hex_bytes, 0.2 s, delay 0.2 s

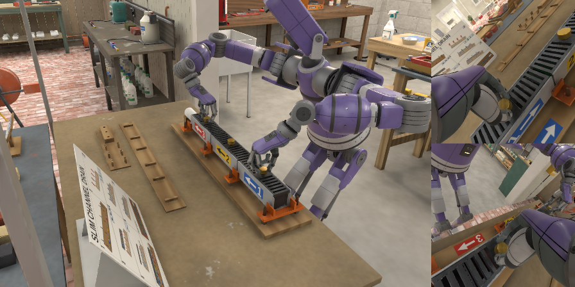R -37 595 1340, 0 100 1, 80 1 -61, 19, tips 14 29 124, 24 62 125, 6 64 125, -10 41 59. L 148 594 941, 0 100 0, 100 0 6, 19, tips 16 -29 124, 24 -63 126, 6 -64 125, -10 -40 58. Base. Camera 728, 0 47 88, 100 0 0

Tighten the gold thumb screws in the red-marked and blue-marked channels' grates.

800800800807807C93F3B800800800800800800800800800800800800800800800802800CA4F2F800800800800800800800800800800800800800800800
